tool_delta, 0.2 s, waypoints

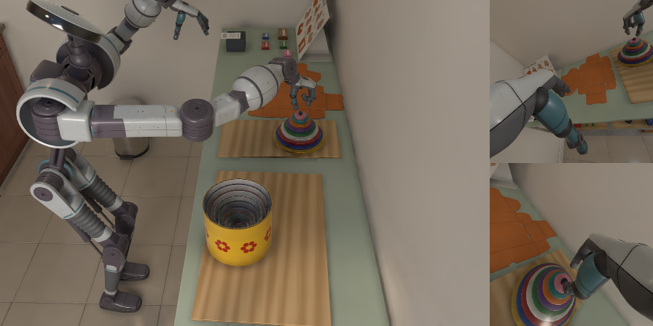R 223 1179 1719, -1 100 1, 90 0 43, 23, tips 21 28 153, 23 88 155, 8 54 93. L -269 1003 2048, 0 100 1, -95 0 -33, 119, tips 21 14 152, 30 -130 154, 6 -130 154. Base. Camera 1373, -1 66 75, 100 2 0

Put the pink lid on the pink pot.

R502506511499499500501t499500500i500500500m500500500 L501500500500500500500
